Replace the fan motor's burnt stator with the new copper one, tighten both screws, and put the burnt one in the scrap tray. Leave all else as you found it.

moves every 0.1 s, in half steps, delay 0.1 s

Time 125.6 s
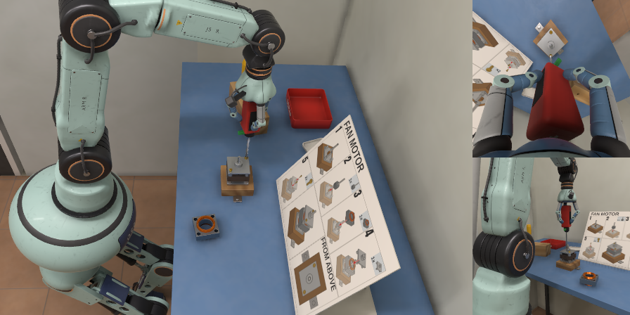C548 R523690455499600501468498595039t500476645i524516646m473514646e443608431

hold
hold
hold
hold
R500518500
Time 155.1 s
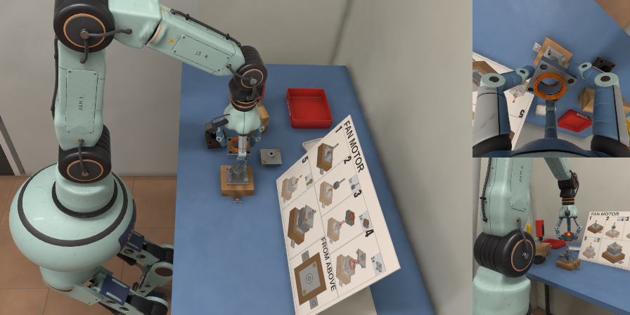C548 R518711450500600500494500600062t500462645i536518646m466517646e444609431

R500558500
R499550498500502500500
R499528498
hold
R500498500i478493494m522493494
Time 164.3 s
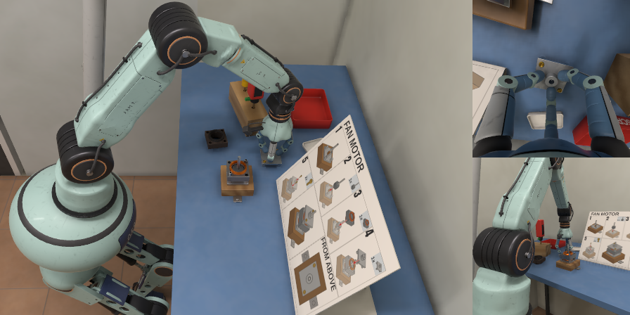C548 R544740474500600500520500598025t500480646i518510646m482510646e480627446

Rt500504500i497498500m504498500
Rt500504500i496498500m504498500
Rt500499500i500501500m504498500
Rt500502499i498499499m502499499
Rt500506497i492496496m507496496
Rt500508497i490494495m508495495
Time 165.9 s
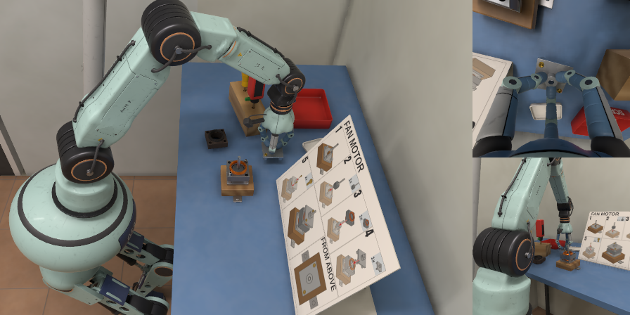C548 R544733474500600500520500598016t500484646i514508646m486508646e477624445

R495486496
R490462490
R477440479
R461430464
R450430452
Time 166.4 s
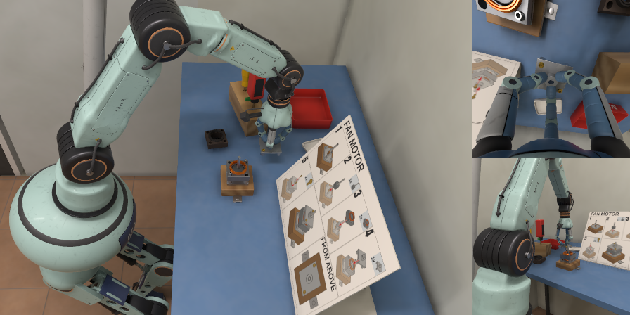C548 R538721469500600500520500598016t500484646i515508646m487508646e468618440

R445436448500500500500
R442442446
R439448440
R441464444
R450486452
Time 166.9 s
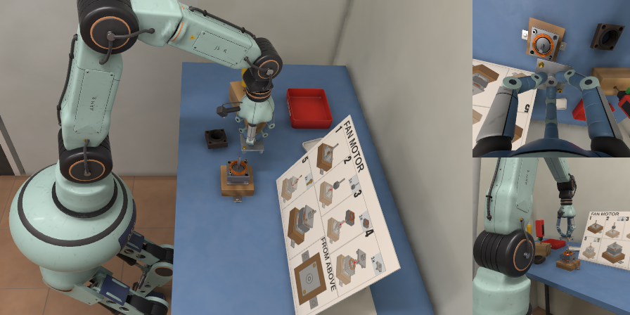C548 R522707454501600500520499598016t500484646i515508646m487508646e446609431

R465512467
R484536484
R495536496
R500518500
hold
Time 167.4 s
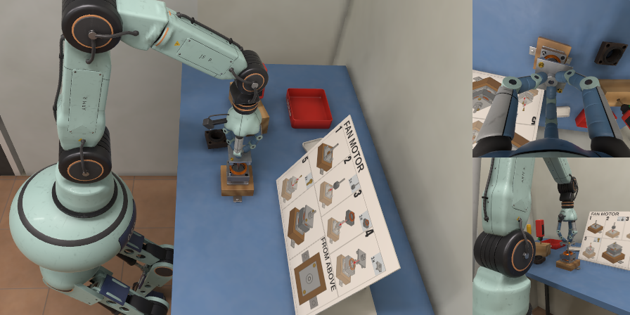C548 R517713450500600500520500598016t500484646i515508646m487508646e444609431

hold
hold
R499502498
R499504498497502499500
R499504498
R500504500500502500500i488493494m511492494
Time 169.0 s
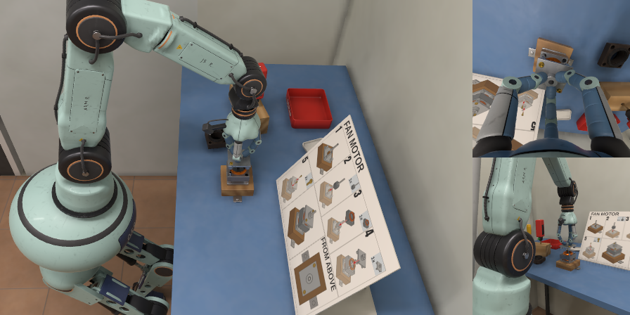C548 R517717449501600500519500598016t500484646i514508646m486508646e446609431

R500522500500498500500
R500518500
R500512500
R500508500
R500506500
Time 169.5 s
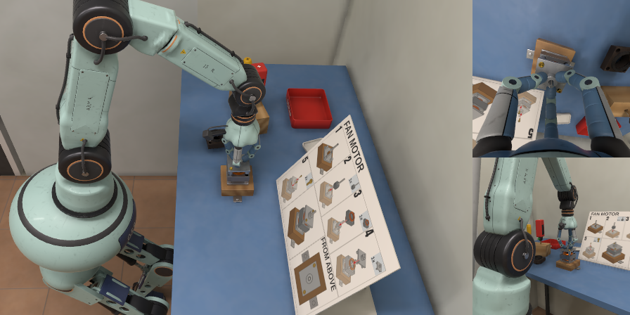C548 R517722449501600500519500598016t500484646i514508646m486508646e448610432

hold
hold
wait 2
R500500500
R500506500
R500514500
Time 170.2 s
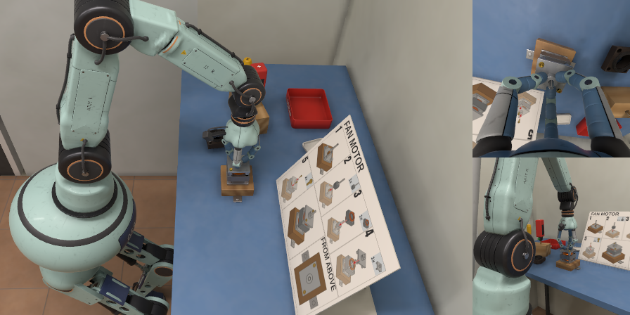C548 R517723449501600500519500598016t500484646i514508646m486508646e449610432

R500510500
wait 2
R500500500t500507497i491494495m509495495
R500498500t500502499i497498499m503498499
Rt500499500i501501500m499500500
Rt500497500i503502500m497501500
Rt500495500i504502500m496502500
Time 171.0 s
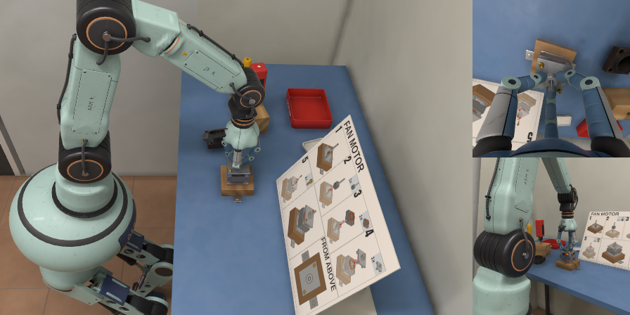C548 R517724449501600500519500598020t500482646i516509646m485509646e450610432

Rt500492500i507504500m493505500
Ri505503500m494504500
hold
R500496500t500495500i505503500m495503500
R500470500t500484500i515509500m486508500
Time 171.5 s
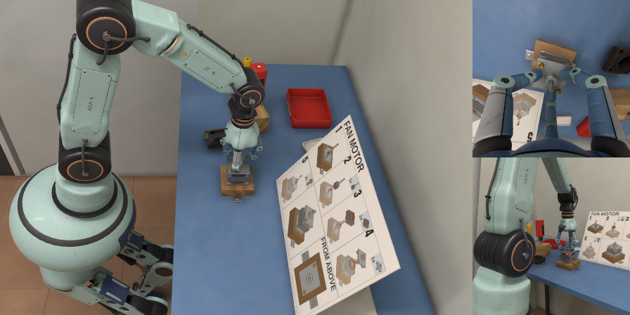C548 R517723449501600500519500598036t500474646i522513646m478513646e449610432

R499444503t500473500i524514500m476514500
R494438515500494500500t500465500i531518500m469518500
R488448532500486500500t500461500i534520500m465520500
R478472563500478500500t500471501i529517500m471517500
R469494587499472503500t500481499
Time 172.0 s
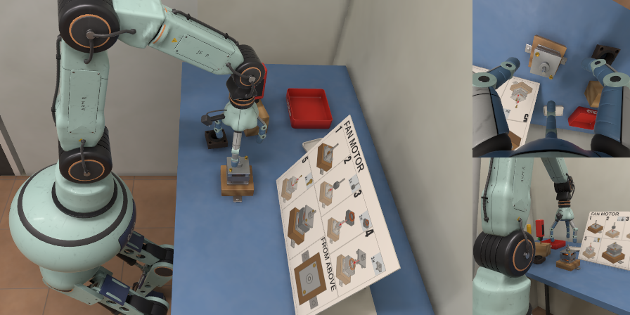C548 R515710457501600500509500600131t500426647i563537648m436537648e442608430

R465510596501470502500
R466518598501470502500t500497499
R465522596501470502500
R465526593503470501500
R469524584503474501500
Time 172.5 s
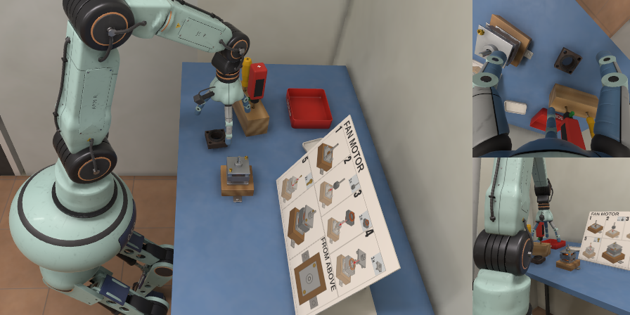C548 R505715483501600499480501598142t500418646i571541647m429541647e448610435

R476520567503478501500
R487512537
R495504512501496502500
hold
hold
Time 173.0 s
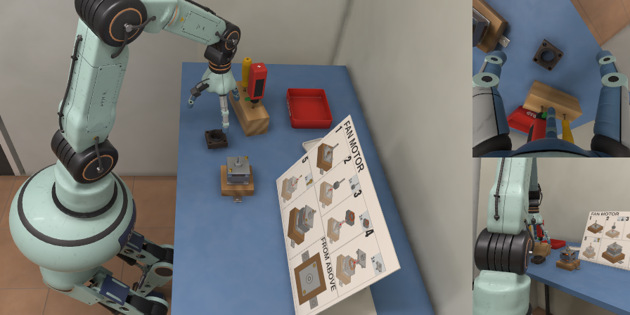C548 R502717492500600500470500595142t500418646i571541647m429541647e451611439

R505514502
R514526504
R523520508
R526506510
R526500509
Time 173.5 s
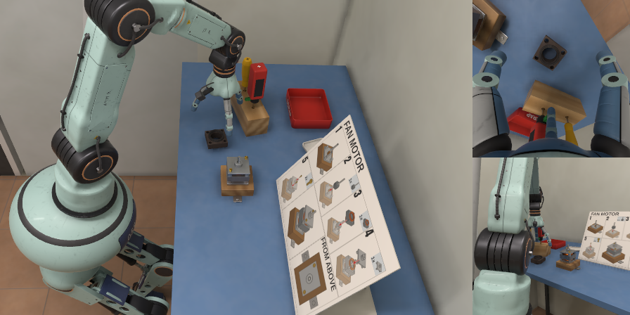C548 R506721494500600500470500595142t500418646i571541647m429541647e455612443

R525500507
R517500506
Rm496500498
hold
hold
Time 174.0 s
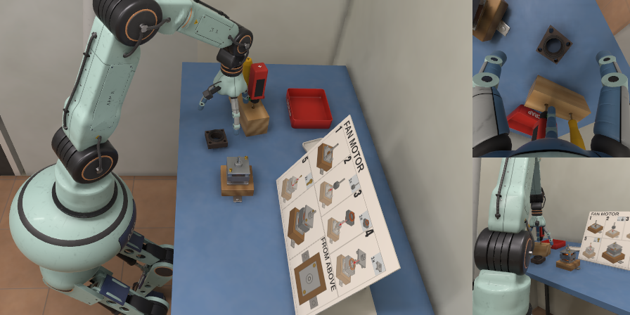C548 R510721495500600500470500595142t500418646i571541647m431541647e457613444

R491476496t500513500i489494500m509494499
R481450495
R476430507t500511500m509494499
R479420523t500507500i492495499m509495500
R483420544t500506500i491495499m510494500
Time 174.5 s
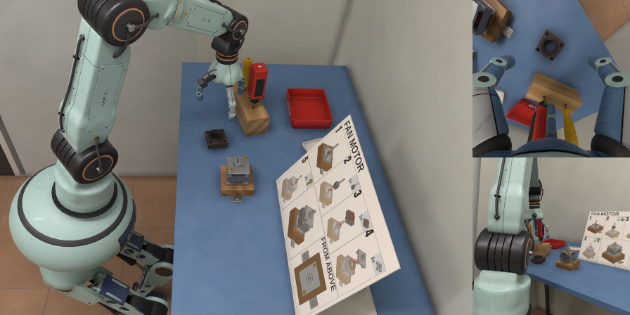C548 R505707497500600500470500595120t500432647i559534647m441534646e450611440

R492420560t500505500i491495500m511494500
R519426565t500506500i490494500m510494500
R548434560t500506500i490494500m510494500
R576450542t500507500i490494500m511494500
R592466521t500508500i490494500m510494500
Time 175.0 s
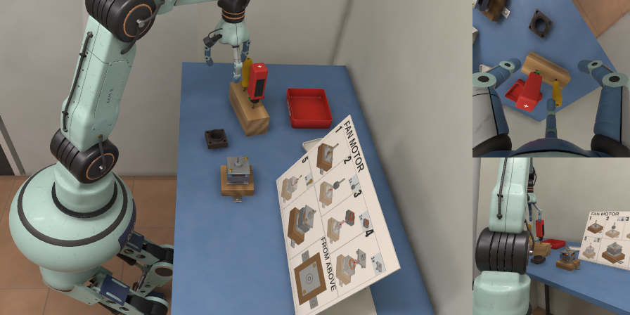C548 R514687511500600500470500595091t500442647i545526647m457525647e457614448

R592480508t500509500i490494500m509495500
R577490498t500509500i496497500m504498500
R545498498t500508500i496497500m504498500
Rt500511500i497498500
R502500499t500506499i490495498m509495498
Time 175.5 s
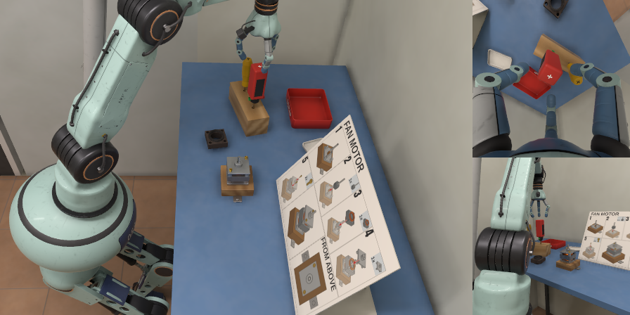C548 R530684512500600500470500595069t500455647i536520647m465520647e466620455

Rt500504500i498499500m501499500
R502506499t500506499i493496499m507496499
R503530501t500503500i503502501m497502501
R505556502
R505580502
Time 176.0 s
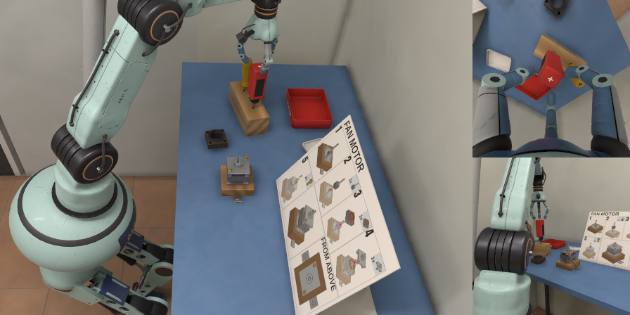C548 R530690512500600500470500595059t500462646i532519647m468518646e467620455

R503592501502500499500
R500582500
R499564498t500499500
R500534500
hold
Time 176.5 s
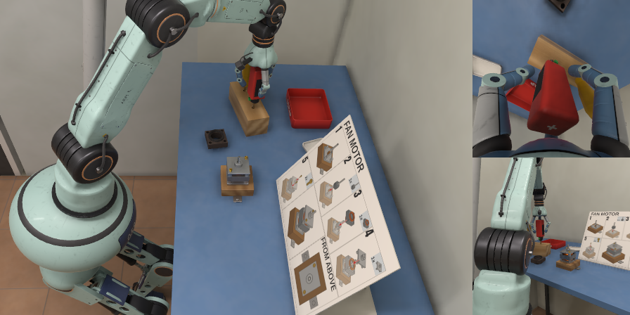C548 R531709512500600500470500595062t500461646i534520647m467519647e470622457

R500500500
hold
Rt500505500i495497500m505497500
Rt500511500i489494500m511494500
Rt500511500i489494500
Rt500511500i489494500m511494500
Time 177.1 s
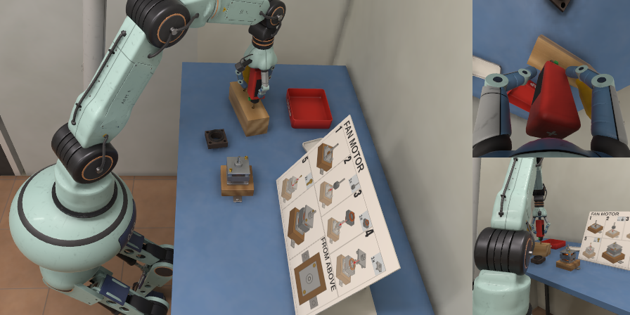C548 R531709512500600500470500595046t500470646i527516647m473515647e469622457

Rt500501499i496498498m504498498
Rt500508496i485492493m515492493
Rt500517492i473485485m527485485
Rt500524488i466482479m534483479
R500492500t500523489i467484480m533484480
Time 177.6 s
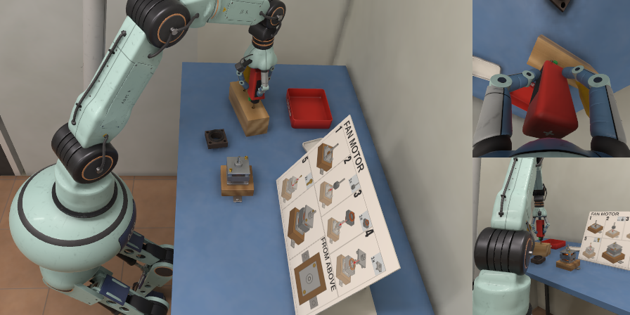C548 R531710512500600500470500595040t500473645i526513646m474513646e470622457

R500464500i467484481m533484481
R500434500
R499408498
R498396497t500521490
R493410479
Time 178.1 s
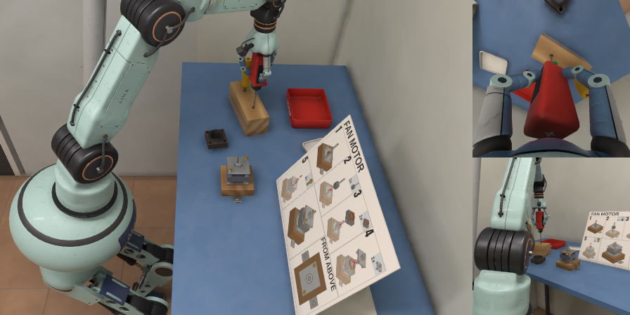C548 R531691512500600500470500595040t500474645i526513646m474513646e466620454

R488428454500498500500
R483448425
R476464405
R473476396502500499500
R472484394
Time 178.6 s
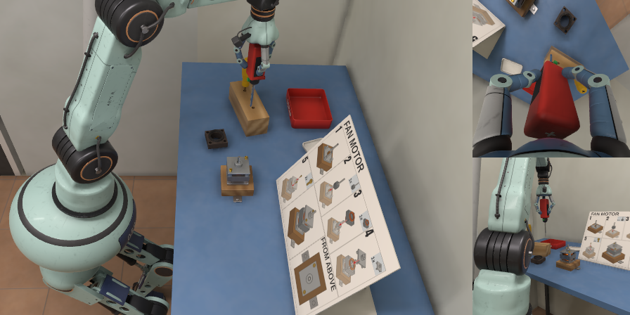C548 R525678491501600502469499595040t500474645i526513646m474513646e454612440

R473490391
R474494393i467485481m533485481
R473498391499500498500
R473502391
R474510393
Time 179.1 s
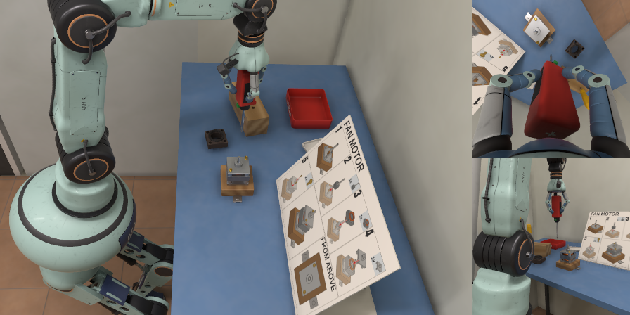C548 R517678461502600503469498595040t500474645i526513646m474513646e436607428

R475520399
R481534421500500500500
R488540447
R494526473
hold
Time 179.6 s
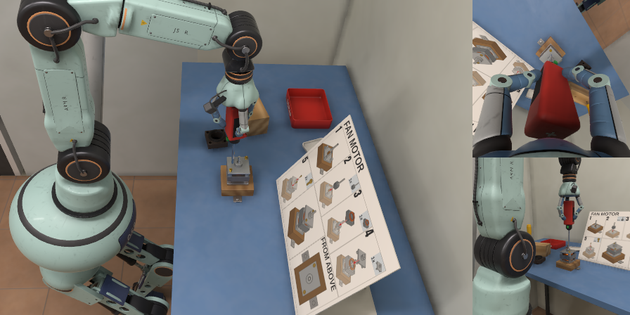C548 R512686443502600503469498595040t500474645i526513646m474513646e427607428

hold
Ri466486481m533485481
R500500500
R498504501
R498508501498500501500
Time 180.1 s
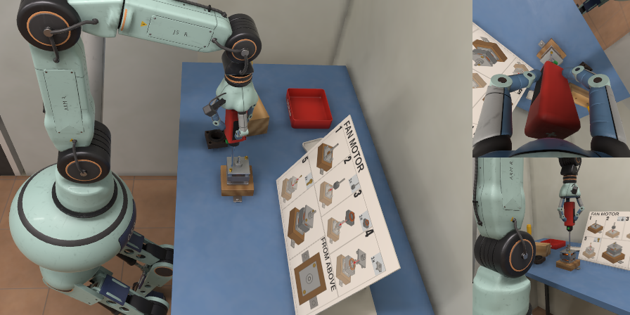C548 R512686443502600502469498595040t500474644i526514646m474513646e428607428

R498506501
R498504501
R500506500t500520491m534486481
R500506500
R500506500
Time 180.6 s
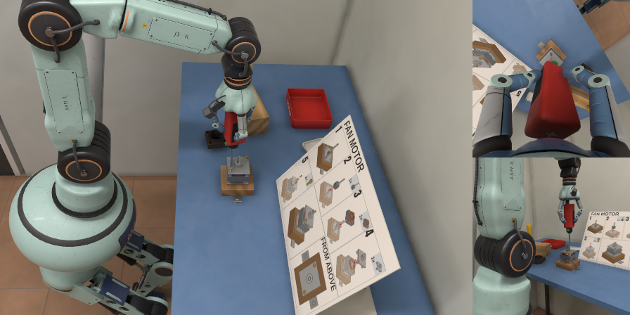C548 R512689443502600502469499595040t500474644i526514646m474513646e428607428

R500504500
hold
R500500500
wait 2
R500510500
R500520500
hold
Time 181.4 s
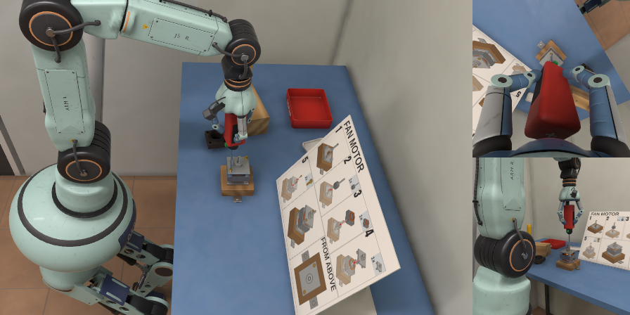C548 R512690443502600502469499595040t500474644i526514646m474514646e428607428

R500518500t500520490i468483481m532483481
hold
hold
R500518500
hold
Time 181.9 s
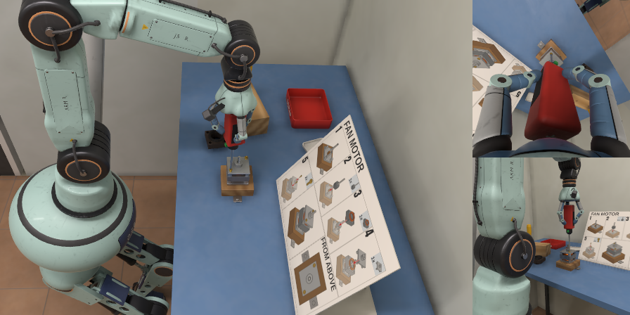C548 R512690443502600502469499595039t500474644i526513645m474513645e428607428

R500518500
hold
hold
hold
R500516500
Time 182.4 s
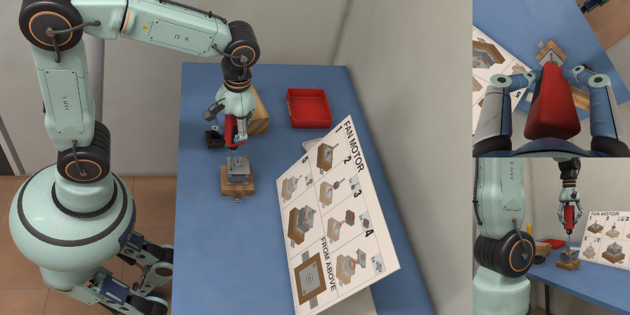C548 R512690443502600502469499595039t500474644i526513645m474513645e429607428

hold
R499516498
hold
R500516500
hold
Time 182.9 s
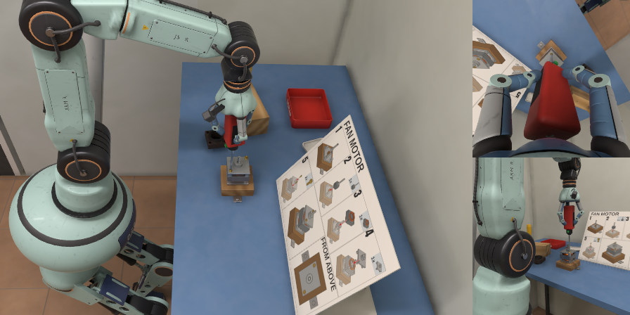C548 R512691443502600502469499595039t500474644i526513645m474513645e429607428

R500516500
hold
hold
R500516500
hold
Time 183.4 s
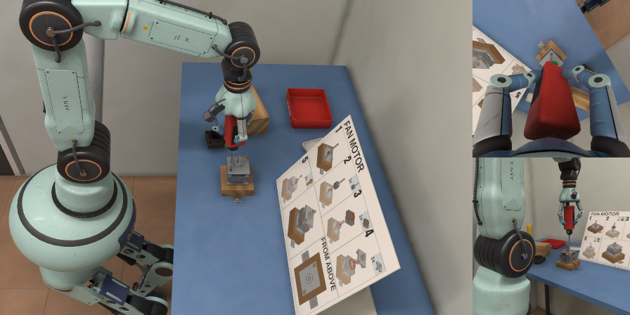C548 R512691443502600502469499595039t500474644i526513645m474513645e429607428

hold
R500516500
hold
hold
hold
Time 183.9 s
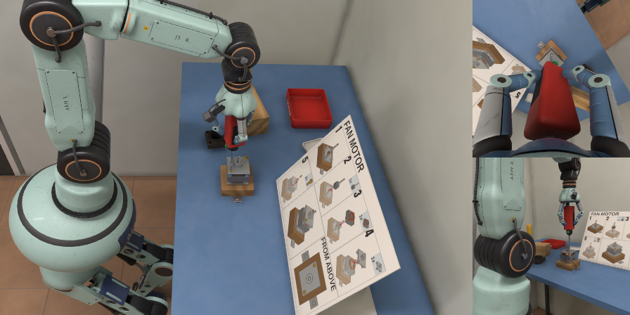C548 R512691443502600502469499595039t500474644i526513645m475513645e429607428

hold
R498516501t500520491i465487482m528480483
Ri462490482m524477485
Ri461490482m523478484
hold
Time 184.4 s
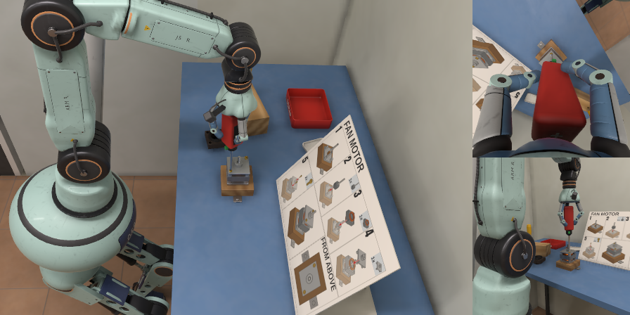C548 R512691444502600502468499595040t500476643i535504645m486519643e429607428

hold
hold
Rt500518493i457494482m518476486
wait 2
R499502498500490500500
R499494498500474500500
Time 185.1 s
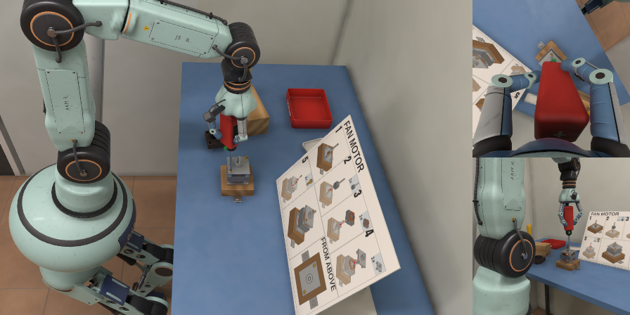C548 R512691443502600501464499593040t500476644i535505645m485519644e429607428

R502494499502470499500i457492480
R502494499502468499500t500519491m522479483
R499496498500468500500i460489480m525481482
R500496500500468500500i463487481m529483481
R500494500500470500500i466484481m531485481
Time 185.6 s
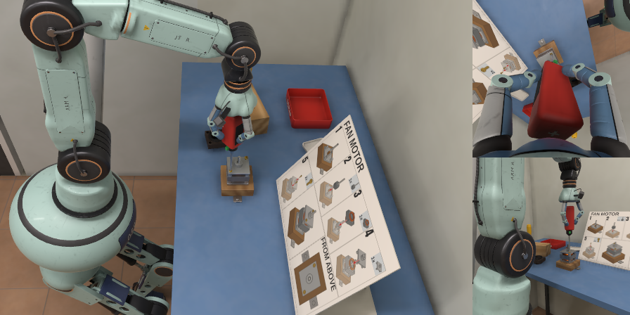C548 R512690443501600502436499577039t500475644i529511646m478514645e429607428

R500492500500474500500i467483481m532486480
R500488500500478500500
R500484500500484500500i466483481m531486481
R501478502500498500500
R504472502501514502500m530486482
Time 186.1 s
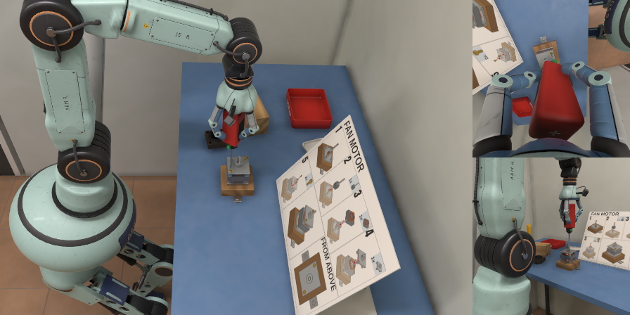C548 R512687443501600502425499566039t500475644i532507646m481516645e428607428

R509468508501528502500
R516468516499534503500
R522476522499536503500t500520490m527486483
R525484525501536502500
R528496525501536502500
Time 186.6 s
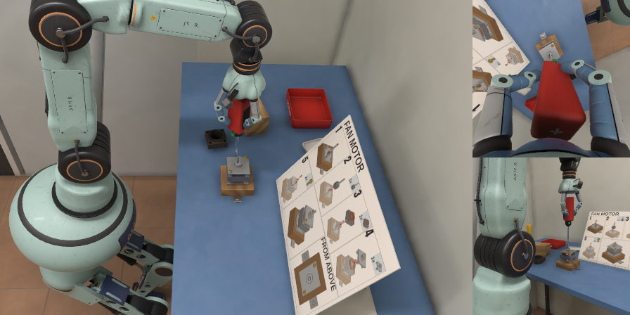C548 R517680448500600502449498586039t500475644i533506646m483518644e433607428

R529504527499536503500
R526514526499536503500
R523522524501534502500i462486480
R516524516501530502500
R510520510501524502500
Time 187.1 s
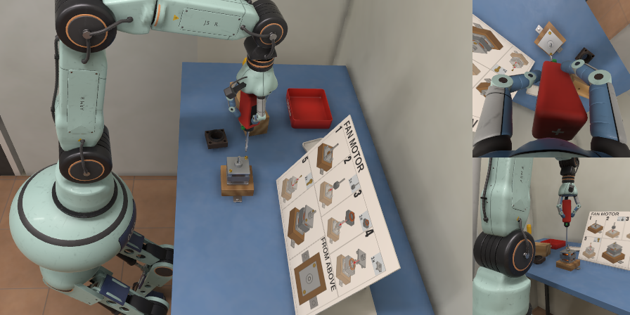C548 R524685454498600503479497598039t500476644i534506646m484518644e442608430

R505512504500514500500
hold
hold
R500498500500500500500
R500500500
R498506501497500502500
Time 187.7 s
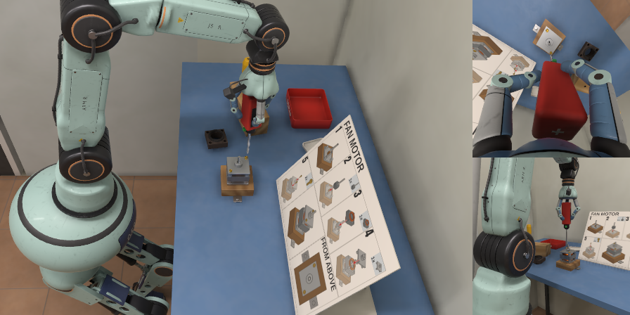C548 R524686455499600503485497599039t500476644i534506646m484518644e443609431

R499510503495500503500m526486484
R501512502
R501508502
R500506500
R498504501
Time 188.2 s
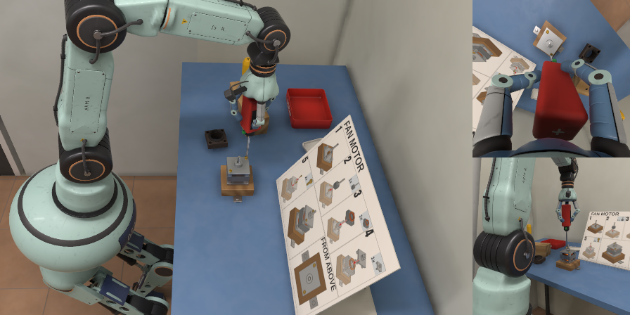C548 R524689455497600500485499599039t500476644i534506646m484519644e445609431

R500502500
R500500500
hold
hold
R500510500
R500518500
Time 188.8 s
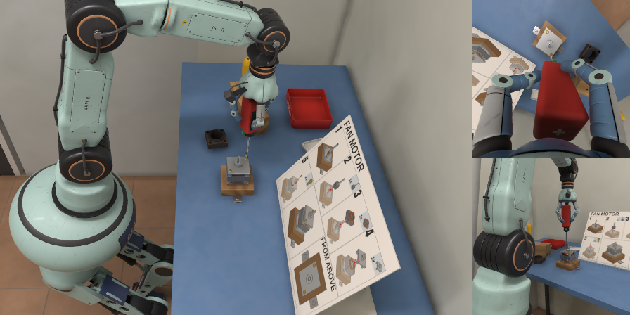C548 R524690455497600500485499599039t500476643i534505646m485519644e445609431

R500518500t500518492i460487480
Ri458491481m520477485
hold
hold
hold
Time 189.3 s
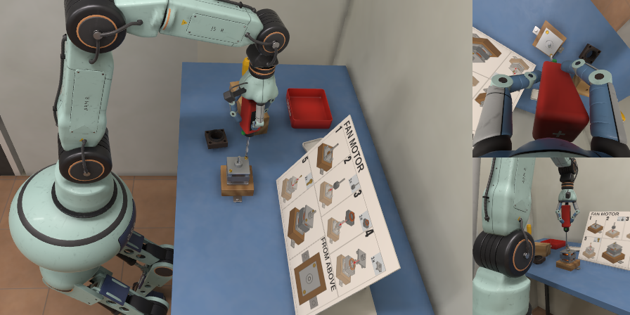C548 R524690455497600500485499599039t500476644i534507646m483517644e445609431

hold
R500518500
hold
hold
hold
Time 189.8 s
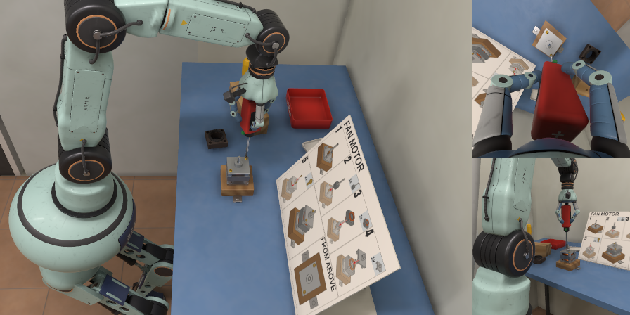C548 R524690455497600501485499599039t500476644i532508646m482517644e445609431

hold
hold
R503518501
hold
hold
